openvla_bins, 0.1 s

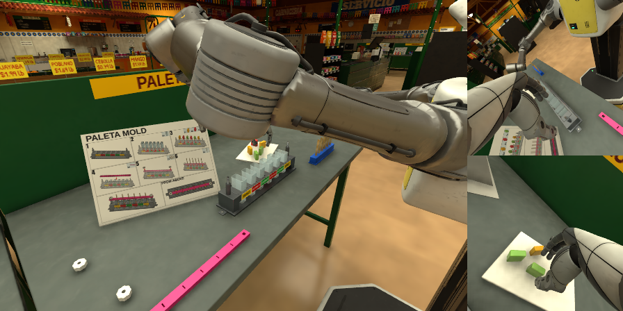R 139 -62 1159, 1 90 44, -91 -17 38, 48, tips 13 18 134, 25 82 135, 7 82 136, -11 43 71. L -47 -86 642, 1 90 44, -82 26 -51, 64, tips 12 -10 134, 26 -91 135, 7 -91 135, -11 -44 71. Base. Camera 1328, -1 -90 -44

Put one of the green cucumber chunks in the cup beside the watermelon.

129 129 128 128 128 128 98 129 130 128 128 126 128 128 125 128 128 128 128 128 128 128 128 128 128 160 128 128 128 128 128 128 128 128 128 128 128 128 128 128 128
